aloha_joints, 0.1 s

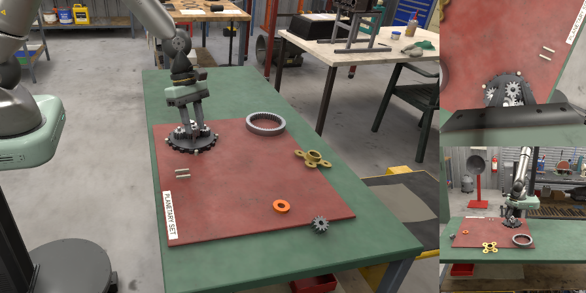R joints -4 27 -16 113 -16 29 64, 533 -140 78, 16 -29 -94, -87 -49 0, 32. Torso joints 536. Camera 401 -926 525, 21 82 -54, 97 -23 4
[-0.068, 0.476, -0.281, 1.979, -0.277, 0.509, 1.118, 0.29, 0.536]

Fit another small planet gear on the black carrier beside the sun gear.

[-0.069, 0.494, -0.283, 1.983, -0.277, 0.488, 1.123, 0.00, 0.536]
